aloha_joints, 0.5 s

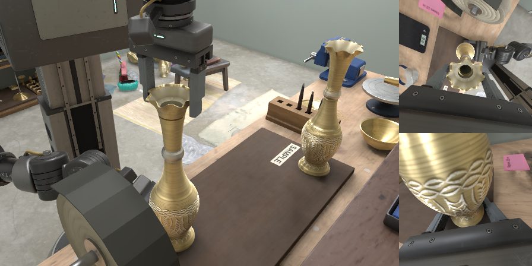R joints 11 10 -33 105 -14 -43 -159, 560 -19 34, 73 51 -45, 57 -82 0, 76. L joints 130 -12 -131 71 -53 52 -69, 562 -17 329, 0 0 -100, -91 -42 0, 75. Torso joints 823. Camera 984 -256 596, -68 47 -56, 56 83 2
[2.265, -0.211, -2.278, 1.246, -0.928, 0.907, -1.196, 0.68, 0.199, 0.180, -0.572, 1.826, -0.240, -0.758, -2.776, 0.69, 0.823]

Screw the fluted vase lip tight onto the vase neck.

[2.283, -0.222, -2.315, 1.261, -0.865, 0.923, -2.310, 0.66, 0.200, 0.180, -0.572, 1.825, -0.241, -0.757, -2.777, 0.60, 0.823]
